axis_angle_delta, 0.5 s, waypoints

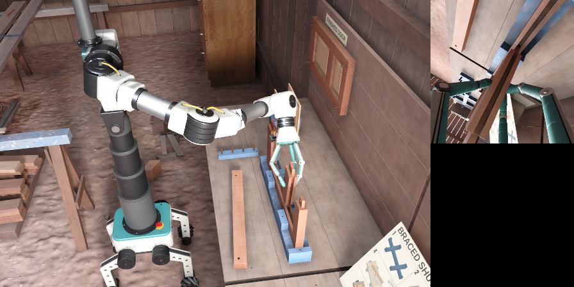R 647 -413 953, -1 -64 -77, 100 2 -3, 17, tips 0 -28 198, 4 7 196, -7 6 196. Base. Camera 318 -1431 1972, 5 78 -62, 99 -10 -5

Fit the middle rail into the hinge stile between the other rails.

position: 0.0 1.5 -2.2; rotation: -1.00 -0.01 0.05 6.6; gripper: 1.4; thumb: 0.0 3.5 -1.3; index: -0.2 -2.4 -0.6; middle: 0.1 -2.1 -0.5
base: 0.0 0.0 0.0
